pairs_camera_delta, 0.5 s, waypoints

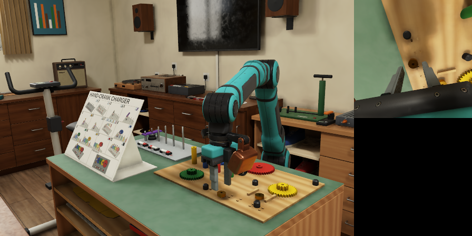R 129 190 952, 4 98 21, 78 -16 60, 42. Camera 446, -4 -98 -22

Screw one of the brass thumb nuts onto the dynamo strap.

position x=+1 y=+26 z=+6 rotation rx=+0.1 ry=+0.5 rz=+0.1
